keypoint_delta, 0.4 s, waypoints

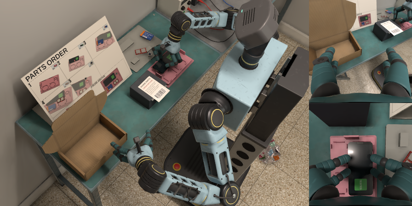R 117 1213 934, -27 91 -33, -78 0 62, 37, tips 19 -27 111, 19 27 111, -19 30 114, -19 -30 114. L -11 1095 484, -30 56 77, 93 -2 38, 112, tips 19 66 131, 19 -66 131, -19 -66 131, -19 66 131. Base. Camera 1247, 5 86 51, 100 -6 0

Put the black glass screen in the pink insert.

R497509500504503501497502506t500500500i500500500m500489487r500513486 L500500500 B500500500
